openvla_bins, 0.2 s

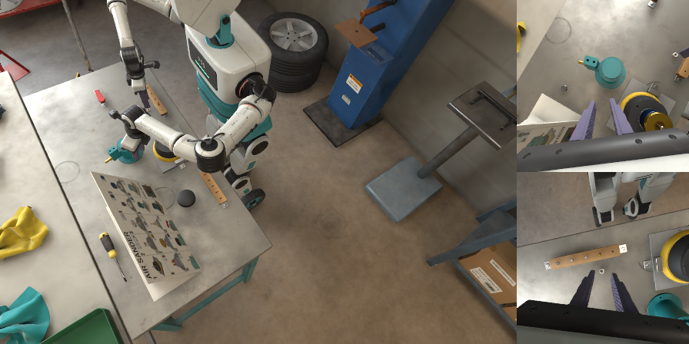R -504 -319 1405, -8 46 88, 24 87 -43, 38. L -472 -78 1226, -29 38 88, 31 -83 46, 33. Base. Camera 1203, 8 -46 -88

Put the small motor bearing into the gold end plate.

128 128 128 128 128 128 76 112 138 126 133 97 79 73 128 128 128
